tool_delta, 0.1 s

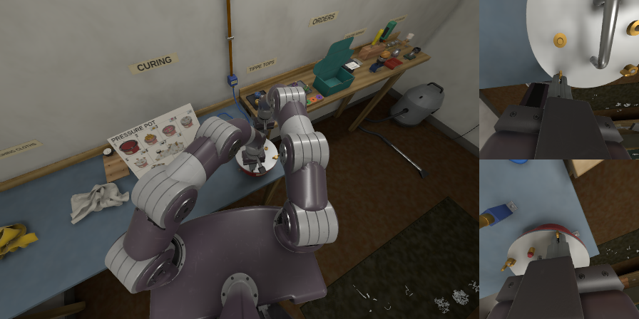R 117 763 588, 0 100 -1, 99 0 16, 3. L 59 761 396, 1 100 0, 99 -1 16, 3. Base. Camera 890, 0 87 50, 100 0 0

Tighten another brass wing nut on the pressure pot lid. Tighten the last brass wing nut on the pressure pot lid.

R500500500500501556497 L499500500501501556497 B500500500
